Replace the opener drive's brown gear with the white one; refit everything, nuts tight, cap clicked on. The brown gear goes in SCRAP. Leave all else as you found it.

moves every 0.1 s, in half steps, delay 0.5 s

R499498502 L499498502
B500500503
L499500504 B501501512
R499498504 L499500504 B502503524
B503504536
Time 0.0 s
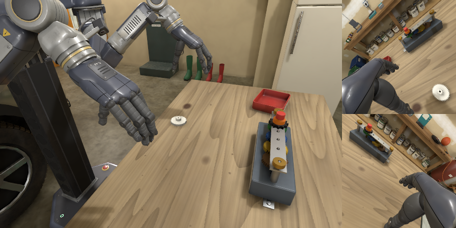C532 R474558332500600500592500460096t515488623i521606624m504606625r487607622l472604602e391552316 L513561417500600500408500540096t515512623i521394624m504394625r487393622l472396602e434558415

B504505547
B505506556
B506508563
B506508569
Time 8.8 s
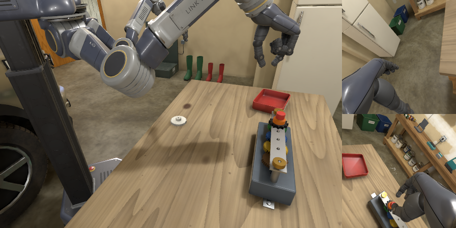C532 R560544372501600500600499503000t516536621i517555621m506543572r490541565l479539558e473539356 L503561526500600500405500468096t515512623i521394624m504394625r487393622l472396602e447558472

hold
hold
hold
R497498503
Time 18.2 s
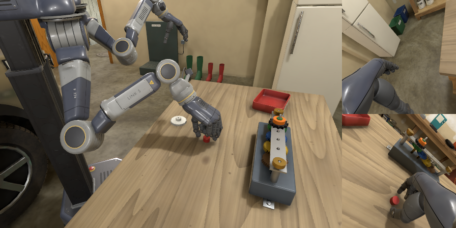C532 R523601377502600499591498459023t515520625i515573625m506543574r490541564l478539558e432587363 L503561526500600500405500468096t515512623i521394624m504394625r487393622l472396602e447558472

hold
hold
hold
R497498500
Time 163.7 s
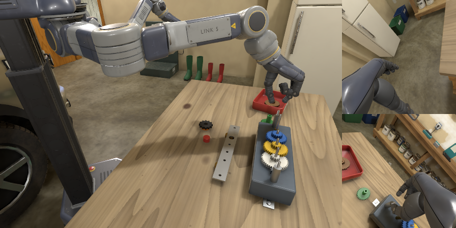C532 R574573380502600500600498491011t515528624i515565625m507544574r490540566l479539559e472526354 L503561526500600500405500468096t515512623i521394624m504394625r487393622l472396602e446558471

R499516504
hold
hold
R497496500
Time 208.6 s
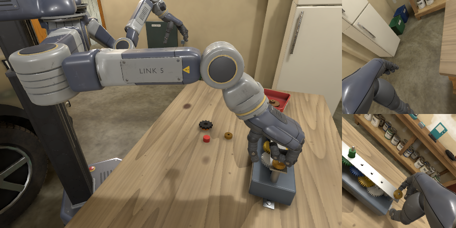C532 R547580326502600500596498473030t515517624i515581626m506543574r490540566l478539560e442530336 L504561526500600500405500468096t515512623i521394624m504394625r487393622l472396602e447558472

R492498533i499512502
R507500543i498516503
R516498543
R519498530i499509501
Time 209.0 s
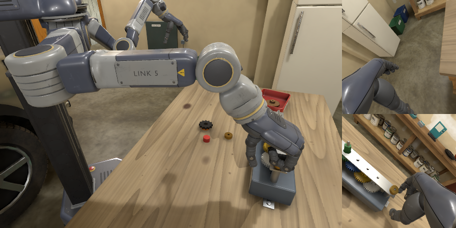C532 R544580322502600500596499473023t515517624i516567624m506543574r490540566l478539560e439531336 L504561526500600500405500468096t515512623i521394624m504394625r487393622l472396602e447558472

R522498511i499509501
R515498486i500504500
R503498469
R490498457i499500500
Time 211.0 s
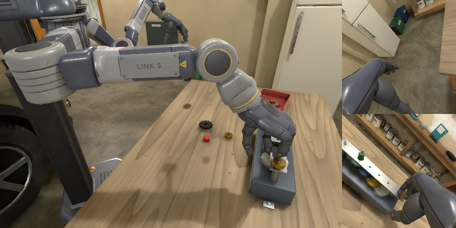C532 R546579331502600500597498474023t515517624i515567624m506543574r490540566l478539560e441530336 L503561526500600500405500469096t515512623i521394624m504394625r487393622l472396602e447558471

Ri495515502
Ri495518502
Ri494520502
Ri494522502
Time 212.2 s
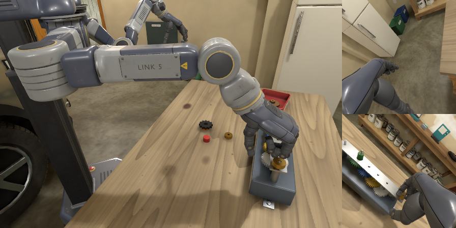C532 R546579330502600501597499476022t515518624i517565624m506543574r490540566l478539560e442530336 L503561527500600500405500468096t515512623i521394624m504394625r487393622l472396602e447558472

R489488498i491534496
R498476496498502499500t500501500i497513500
R518474479498492499500t500507499i501493500m500500499l501500499
R532490472500482500500t501513498i505469499m500500497r500500497l501501497
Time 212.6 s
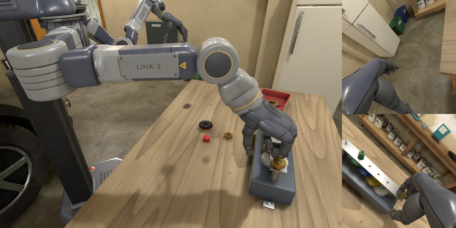C532 R546579331501600501597499476024t515518624i516569624m506543574r490540566l478539560e441530336 L503561527500600500405500468096t515512623i521394624m504394625r487393622l472396602e447558472

R532502475500482500500t502519496i505469496
R524508481498486499500t500499501i501503500m500500501r500500501l500500501
R511516491498492499500i499504502
R501520498t499495502i499501502m500500501r500500502l500500502
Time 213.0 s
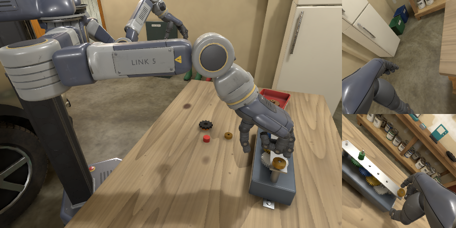C532 R545576330502600500597498476036t515518624i512594624m506543574r490540566l478539560e439528336 L504561526500600500405500469096t515512623i521394624m504394625r487393622l472396602e447558471

R497514500t500509498i501485497m500500497r500501498l500501498
Rt500498500i500499500m500500501r500500501l500500501e502498501
Ri500505501r500500501l500500501
Rt500501500i500501500m500500502
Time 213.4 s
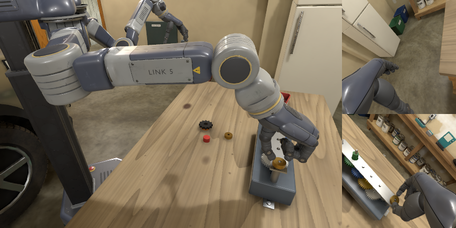C532 R552577325501600500599499488012t516530623i516569624m506543573r490540564l479539558e447531338 L504561526500600500405500468096t515512623i521394624m504394625r487393622l472396602e447558472

Rt501512498i501489498m500501498r500500498l501500498
Rt502521495i502480495m500500497r500500497
Rt499499501i499502501m500500501r500500501l501500500
Rt500504499i500497499m500500501r500500501l500500501
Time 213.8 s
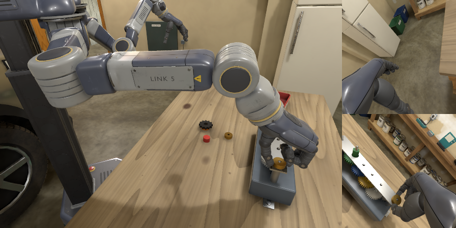C532 R552580325502600500599498488013t515527624i516566625m506543573r490540565l478539559e448533339 L503561526500600500405500468096t515512623i521394624m504394625r487393622l472396602e447558472

Rt501512497i502489497m500500498r500501498l500500499
Rt502519494i503482494r500500497l500500497
Rt501518494m500500497r500500497
Rt501519494i503482494m500500497r500500497l501501498
Rm500500497l501501498
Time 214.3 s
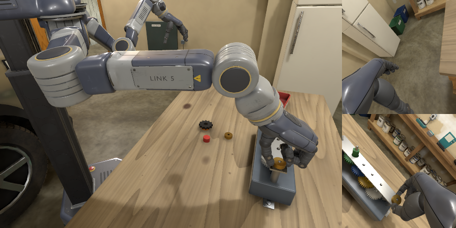C532 R552580325502600500599498488010t515529624i515565625m506543573r490540565l479539558e447533339 L503561526500600500405500468096t515512623i521394624m504394625r487393622l472396602e446558472

Ri502482494m500500497r500500497l500501498
R497498503500502500500m500500497r500500497l500500498
R497498503500518500500
R497498503500532500500m500500497r499501497l500501498
R499498502498538499500
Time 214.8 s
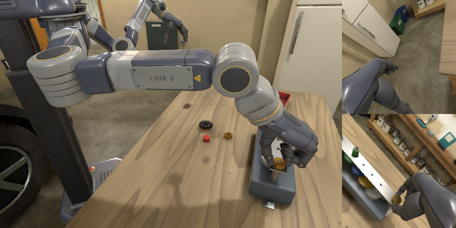C532 R552580325502600500599498488008t516531624i516564625m507543570r490540562l479539556e447533338 L503561526500600500405500468096t515512623i521394624m504394625r487393622l472396602e446558472

R497498500498540499500e506472502
R497496500500540500500t505519494m500501499r500501499l500501499
R497498500500540500500
R496498499500542500500
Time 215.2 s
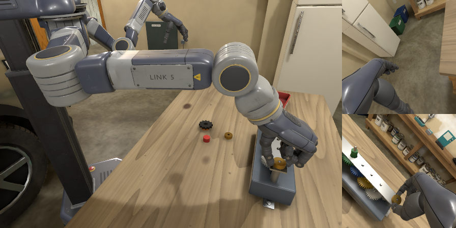C532 R552580325502600500598499482008t515531624i516564625m507543566r491541559l479540553e447532338 L503561526500600500405500468096t515512623i521394624m504394625r487393622l472396602e446558472

R497496500500538500500t509519494m500501499r500501499
R496496499500522500500
hold
R496498499500502500500t512520494
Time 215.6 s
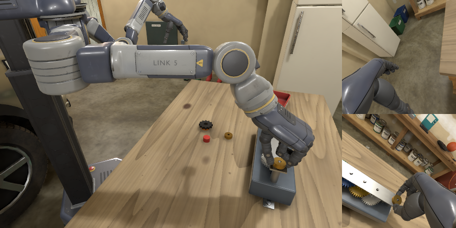C532 R552580326502600499589498455007t511531623i516563625m507544564r490542557l478541552e448527339 L503561527500600500405500468096t515512623i521394624m504394625r487393622l472396602e446558472

hold
R496496502t508514496i501488496
Rt502504499i500496499
Rt499499500i500501500
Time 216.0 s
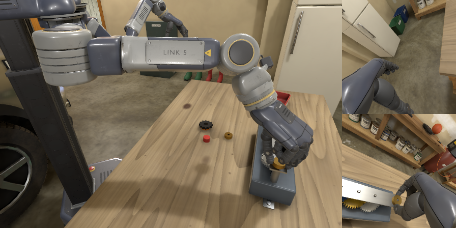C532 R552580325502600499576498435008t509531623i516563625m507545563r490543556l478542551e451524340 L503561527500600500405500468096t515512623i521394624m504394625r487393622l472396602e446558472

Rt499498500i500502500
Rt500497500i500503500
Rt500496500i500503500
Ri500503500
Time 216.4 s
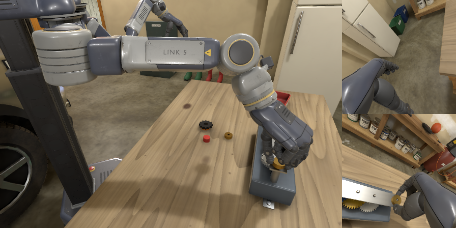C532 R552580325502600499576498435009t511531624i516563625m507545562r490543556l478542551e451524340 L503561526500600500405500468096t515512623i521394624m504394625r487393622l472396602e446558472

Rt501496500i500502500m500500501r500500501l500500501
Rt503497500i499501500m500499505r500500503l500498503
Rt504498500i499501500m500498507r500499504l501497504
Rt504499501m500498508r500498507l500499504
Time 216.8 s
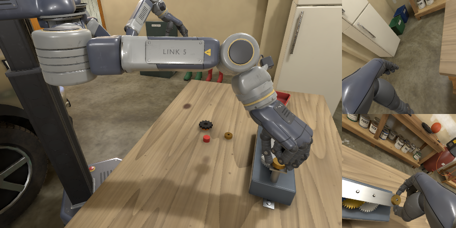C532 R551580325502600499575498434013t509528624i516566625m507545562r490543556l478542551e451524340 L503561526500600500405500468096t515512623i521394624m504394625r487393622l472396602e446558472

Ri500502501m500500506r500499504l500500502
R497494500m500500505r500501504l500500502
R497482500t501500500i500501500m500500502r500500502
R498468506m500500502r500500502l500500502e505478504
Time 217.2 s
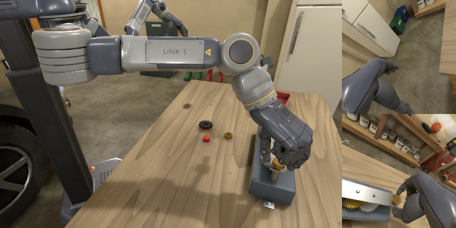C532 R552580325501600499575498434018t511524624i516569625m507544565r490542558l478541553e451524340 L503561526500600500405500468096t515512623i521394624m504394625r487393622l472396602e446558472

R495456524500498500500
R491454547500494500500r500499501l500500502
R486478570500488500500r500499501
R482510588500484500500r500499501l501500501
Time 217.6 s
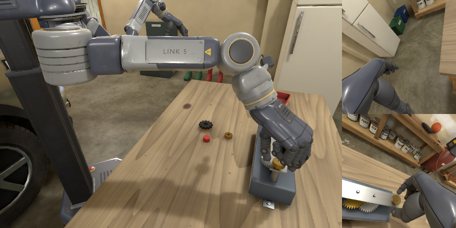C532 R552579325501600499575498434019t514523624i516571626m507543573r490542563l478540556e451524340 L503561526500600500405500468096t515512623i521394624m504394625r487393622l472396602e446558472

R481524595500484500500l501499501e498502499
R483526596500484500500e506498502
R483524596502484501500e512500505
R483524596502484501500
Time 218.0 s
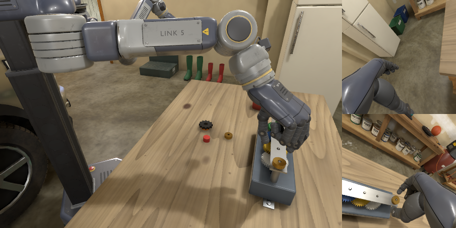C532 R551571332502600499577498437019t515523624i516571625m507543574r490541565l478540558e450519340 L503561527500600500405500468096t515512623i521394624m504394625r487393622l472396602e447558472

R484526595500484500500
R484532589500484500500e520512507
R485546575500488500500
R488554556500492500500
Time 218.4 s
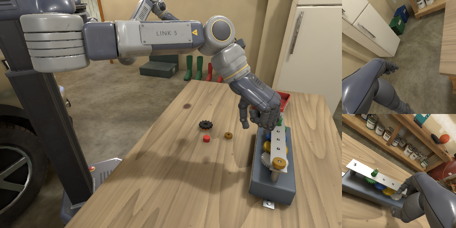C532 R547576352502600499585498447019t515523624i516571625m507543574r490540566l479539560e449518340 L503561526500600500405500468096t515512623i521394624m504394625r487393622l472396602e447558472

R494548532
R496534510
R497516503
hold
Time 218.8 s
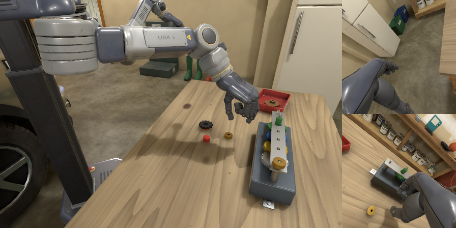C532 R544583372502600499590498457019t515523624i516571625m507543574r490540566l479539560e452520341 L503561526500600500405500468096t515512623i521394624m504394625r487393622l472396602e447558472

hold
R496498502
R492510503
R488524505e503510500
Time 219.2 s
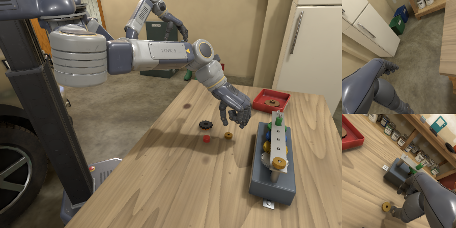C532 R543593378501600499591498459019t515523624i516571625m507543574r490540566l479539560e455526342 L503561526500600500405500468096t515512623i521394624m504394625r487393622l472396602e446558472

R486538507e504514501
R488544508
R492534506
R496518502
R497508500
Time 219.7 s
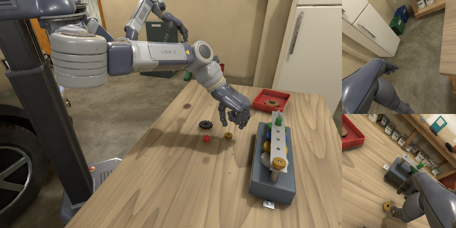C532 R543594378501600499591498459019t515523624i516571625m507543574r490540566l479539560e455527342 L503561527500600500405500468096t515512623i521394624m504394625r487393622l472396602e446558472

hold
hold
Rt500504500i499497500
Rt500505500i499496500
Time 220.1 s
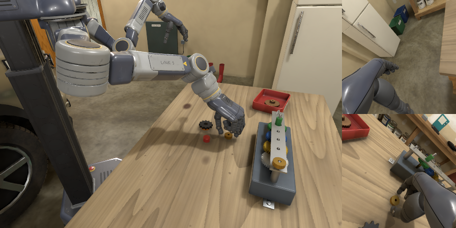C532 R541602379501600499591498459019t515523624i516571625m507543574r490540566l479539560e456531342 L503561526500600500405500468096t515512623i521394624m504394625r487393622l472396602e447558472

hold
Rt500504500i500495500
Rt500504500i500495500
Rt500504500
Rt501500500i500499500
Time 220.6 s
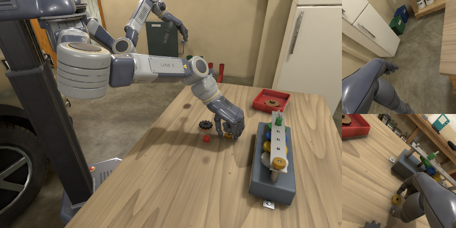C532 R541604379501600499591498459018t515524624i515571625m507543574r490540566l479539560e456532342 L503561526500600500405500468096t515512623i521394624m504394625r487393622l472396602e447558472

Rt501505498i501493498m500500499r500500499l500500499
Rt501511496i502488496m500500497r500500497l500500497
Rt501516495i503485495l501500497
Rt501515496m500500497r500500497
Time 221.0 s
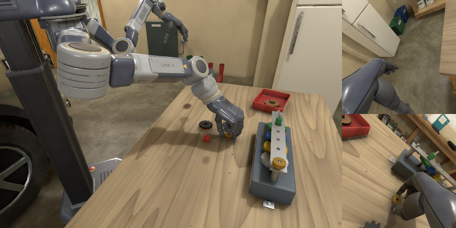C532 R541604379501600499591498459011t515529624i515566625m507543574r490540566l479539560e456532342 L503561526500600500405500468096t515512623i521394624m504394625r487393622l472396602e447558472

Ri502486496m500500497r500500497l501501497
Rm500500497
Rm500500497r500500497
Rm500500497r500500497l500500498
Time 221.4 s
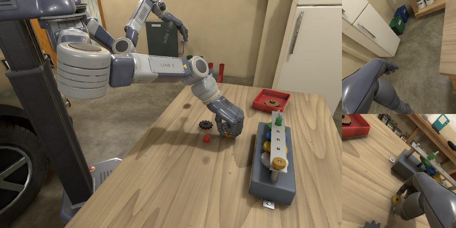C532 R541604379501600499591498459009t515530624i515564625m507543573r490540565l479539559e456532342 L503561526500600500405500468096t515512623i521394624m504394625r487393622l472396602e447558472

R497496500
R497486500m500500497r500501498l500500498
R499470502
R504444501m500500497r499501499l500501499
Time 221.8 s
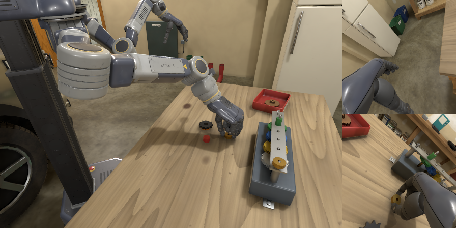C532 R541604379501600499591498459008t515531624i515564625m507544569r490540561l479540555e456532342 L503561526500600500405500468096t515512623i521394624m504394625r487393622l472396602e447558472

R514424499500498500500e503456503
R530420497500492500500m500501498r499501499l500501499e513456509
R545424497500484500500e515464510
R562432493500478500500
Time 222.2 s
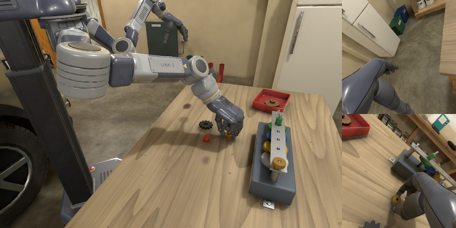C532 R541603379501600499591498459008t515531624i515564625m507544566r491540558l479540553e455531342 L503561526500600500405500468096t515512623i521394624m504394625r487393622l472396602e447558472

R573440489500474500500r500501499l500501499
R579442489500474500500
R579448489500474500500
R572462491500476497500e548506534
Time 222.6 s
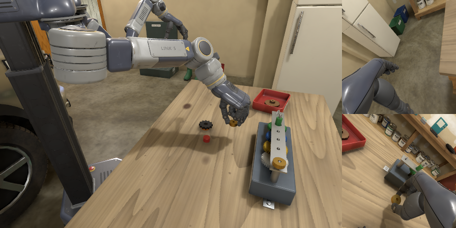C532 R544589378501600499592498461008t515531624i515564625m507544563r490541557l479541552e456524342 L503561527500600500405500468096t515512623i521394624m504394625r487393622l472396602e447558472

R559484493500478497500e543510532
R534506495e527516521
R511520496498496499500
R500516500
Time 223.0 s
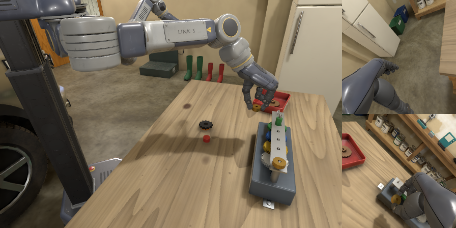C532 R560576376501600500598499478009t515531624i515564625m507545563r490542556l478542551e463521347 L503561526500600500405500468096t515512623i521394624m504394625r487393622l472396602e446558472

hold
hold
hold
R497504500500500497500
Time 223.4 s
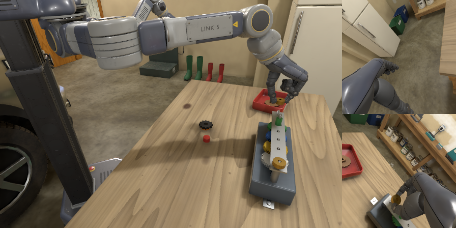C532 R573572375501600500600499493009t515531624i515564625m507545563r490542556l478542551e471523353 L503561527500600500405500468096t515512623i521394624m504394625r487393622l472396602e446558472

R496510499
R496514499
R497512500
R497510503
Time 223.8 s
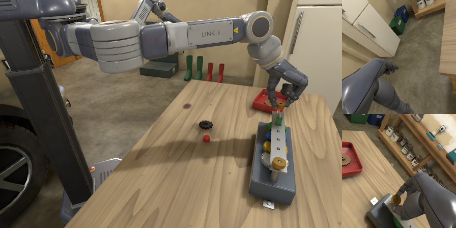C532 R574574375501600500600499493009t515531624i515564625m507545563r490542556l478542551e471524353 L503561526500600500405500468096t515512623i521394624m504394625r487393622l472396602e447558472

R497508503
R496506502
hold
hold
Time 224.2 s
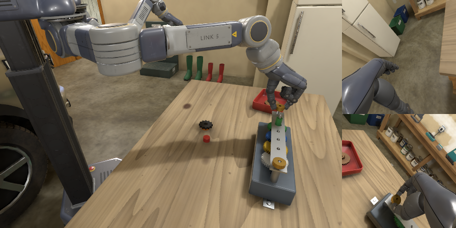C532 R573577374503600500600497493009t515531624i515564625m507545563r490542556l478542551e470525352 L503561526500600500405500468096t515512623i521394624m504394625r487393622l472396602e447558472

R497498500500524500500
R499498502500548503500
R497498503500558503500e526474528
R497498500500558500500
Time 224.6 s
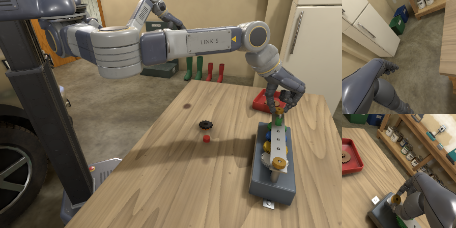C532 R573579374503600500600497493008t516531624i515564625m507545563r490542556l478542551e470527352 L503561526500600500405500468096t515512623i521394624m504394625r487393622l472396602e447558472

R497498500498558499500
R497498500500554500500t501510497i502489497r500501500e534486540
R497498500500534500500t500504499i500496499
Rt500499500i500501500r500499500
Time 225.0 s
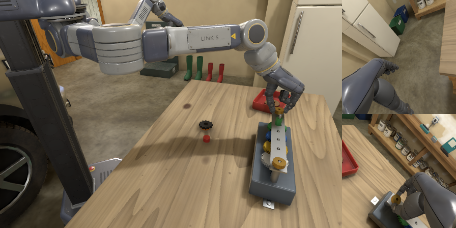C532 R573579374502600500597498476008t515531624i515564625m507545563r490542556l478542551e472525354 L503561526500600500405500468096t515512623i521394624m504394625r487393622l472396602e447558472

R497498500500502500500t500498500i500502500r500499500
Rt500497500i500504500
Rt500497500
hold
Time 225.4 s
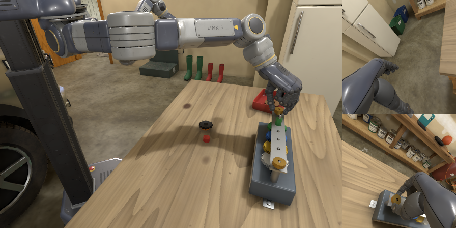C532 R573579374501600499579498439009t515531624i515564625m507545563r490542556l478542551e478520361 L503561527500600500405500468096t515512623i521394624m504394625r487393622l472396602e446558472

Rt500498500m500499504r500500503l501498502
R496496505t500496500i500504500m500498507r500499503l501498505
R492496506t500492500i500508500m499499509r500499507l500499504
R486498509t500492500l500499503
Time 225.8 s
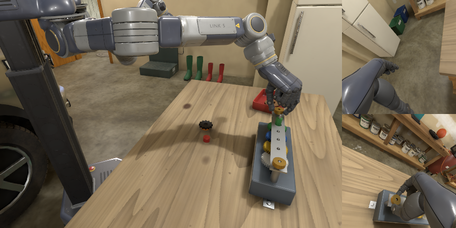C532 R573579374501600499575498434013t515528624i515566625m507545563r490542556l478542551e479520362 L503561526500600500405500468096t515512623i521394624m504394625r487393622l472396602e446558471

R484498512m499501505l500499504
R481498513r500500502l501499504
R470498503r500500502
R458500493500498500500i500498500r500500502
